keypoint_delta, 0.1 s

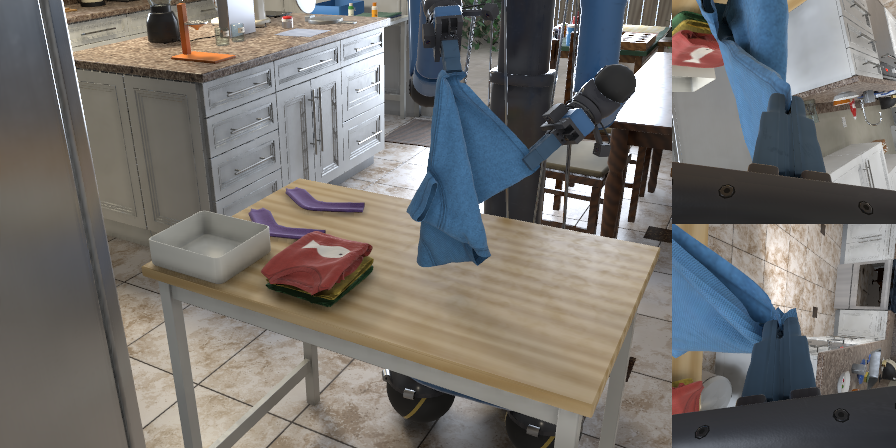R 204 273 1267, 1 53 -85, -5 -84 -53, 3. L 353 446 1253, -76 56 -32, 15 -33 -93, 3. Base. Camera 1505, -1 41 91, 100 3 0

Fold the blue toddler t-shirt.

R497499499500497498500505503 L511476502511508492513509482
